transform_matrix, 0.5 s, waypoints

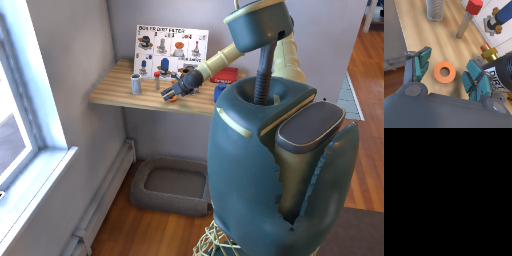R 736 -217 46, 75 0 -66, 0 -100 0, 79. Base. Camera -448 789 987, 57 -56 -60, -70 -71 0
matrix: 0.663 0.004 0.749 0.736 0.002 -1.000 0.004 -0.217 0.749 -0.001 -0.663 0.046; gripper: 0.079
base: 0.000 0.000 0.000

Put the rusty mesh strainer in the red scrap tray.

matrix: 0.662 0.014 0.750 0.731 0.014 -1.000 0.006 -0.241 0.750 0.007 -0.662 0.156
